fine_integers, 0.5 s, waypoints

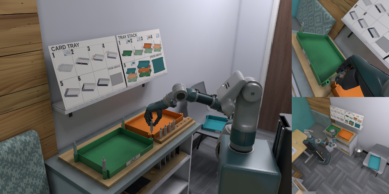R 440 -387 955, 16 1 -99, 98 9 16, 8, tips 15 34 124, 21 57 125, 4 58 126, -13 52 121, -27 55 110. Base. Camera 161 766 1566, 24 -90 -36, -97 -26 0
44040,-38664,95517,20368,22353,1732,830,1520,3400,12380,2133,5709,12535,433,5753,12561,-1266,5240,12127,-2730,5454,10955,0,0,0

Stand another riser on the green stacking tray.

44048,-38558,93785,20356,22344,1775,0,1526,4337,12082,2061,5253,12343,462,5344,12378,-1267,5278,12129,-2734,5493,10955,-9,-19,1
